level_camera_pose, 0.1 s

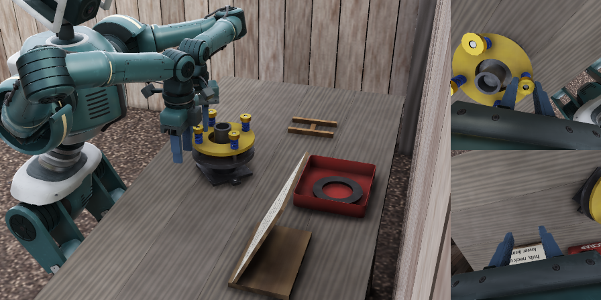R -115 686 1153, 0 100 0, 33 0 94, 46. L -92 741 1368, 0 100 0, -98 0 -18, 27. Base. Camera 898, -1 51 86, 100 3 0
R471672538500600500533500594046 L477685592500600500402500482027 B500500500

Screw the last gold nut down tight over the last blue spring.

R471671538 L477685592500600500405500531021
